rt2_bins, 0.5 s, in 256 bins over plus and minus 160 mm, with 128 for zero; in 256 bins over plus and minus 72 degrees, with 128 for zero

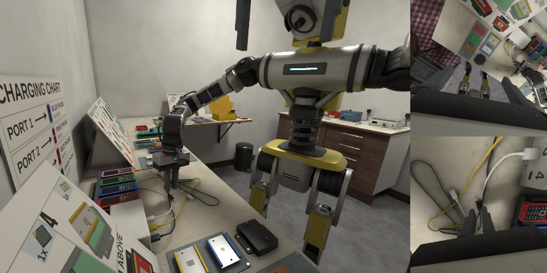R 410 -268 45, 7 -1 -100, 99 -11 7, 15. L 450 57 447, 0 0 -100, 0 -100 0, 110. Base. Camera 736 181 380, -71 -65 -28, -68 73 2

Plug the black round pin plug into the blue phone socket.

0 129 127 106 126 115 128 221 128 128 128 128 128 128 0 128 128 128
